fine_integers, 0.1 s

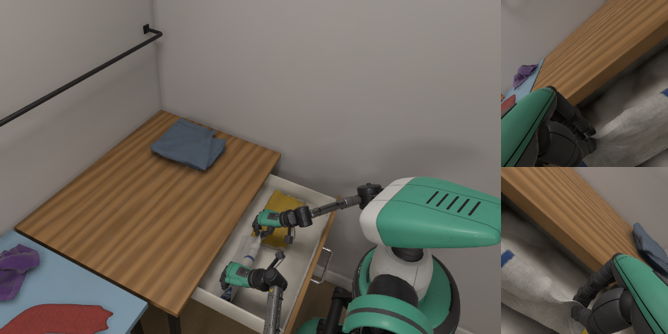R 497 -151 823, 25 -1 -97, 97 8 24, 0, tips 16 33 124, 21 48 125, 8 48 126, -12 47 122, -28 49 109. L 505 77 821, 29 -1 -96, -96 4 -29, 0, tips 14 -34 124, 21 -49 125, 2 -49 126, -13 -47 121, -28 -49 109. Base. Camera 267 681 1952, 25 -70 -67, -91 -41 9
49728,-15139,82330,19975,21620,2409,46,1635,3262,12381,2091,4773,12479,781,4842,12620,-1247,4694,12206,-2770,4925,10935,50480,7724,82075,-20204,21146,-3089,0,1413,-3413,12399,2082,-4857,12507,177,-4864,12647,-1258,-4702,12122,-2790,-4920,10936,0,0,0

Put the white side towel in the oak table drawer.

47710,-15178,80487,20035,21718,2126,0,1944,6669,10817,1883,2810,11455,475,3709,11981,-1246,4727,12202,-2773,4999,10933,48563,7704,80213,-20344,21287,-2860,0,1983,-6941,10770,1842,-2889,11532,532,-3692,12014,-1253,-4735,12162,-2781,-4997,10934,2,0,0
